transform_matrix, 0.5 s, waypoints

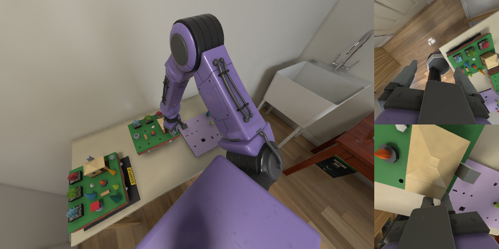R 446 -289 103, 0 0 -100, 24 -97 0, 21. L 400 390 341, 0 0 -100, 50 -87 0, 94. Base. Head -45 53. Camera 102 -52 719, 42 -43 -80, -71 -70 0
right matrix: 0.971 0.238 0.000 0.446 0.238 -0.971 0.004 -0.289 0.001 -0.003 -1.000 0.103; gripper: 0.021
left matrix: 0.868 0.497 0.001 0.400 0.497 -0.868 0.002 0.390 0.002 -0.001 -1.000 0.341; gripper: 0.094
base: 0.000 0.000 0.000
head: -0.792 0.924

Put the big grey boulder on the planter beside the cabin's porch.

right matrix: 0.971 0.238 0.001 0.447 0.238 -0.971 0.003 -0.289 0.002 -0.002 -1.000 0.103; gripper: 0.034
left matrix: 0.868 0.497 0.001 0.400 0.497 -0.868 0.002 0.390 0.002 -0.002 -1.000 0.342
